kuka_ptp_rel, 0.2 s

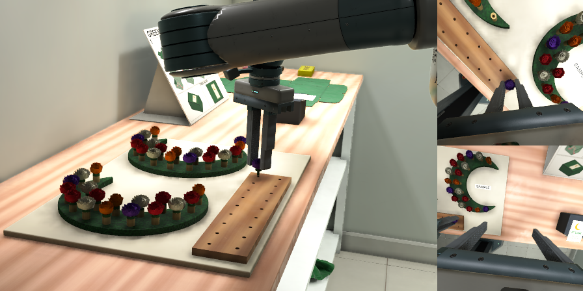R joints 110 56 -104 119 -79 87 -119, 516 -301 1103, 0 0 -100, 0 -100 0, 128. L joints 79 16 -95 116 -104 87 -20, 452 -14 918, 0 0 -100, 86 -52 0, 27. Torso joints 773. Base. Camera 178 1230 1317, 27 -92 -28, -96 -29 4

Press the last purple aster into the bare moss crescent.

L: PTP_REL {A1 2.00, A2 1.10, A3 1.73, A4 1.03, A5 2.69, A6 1.12, A7 -0.17}
L: GRIP(0.4)
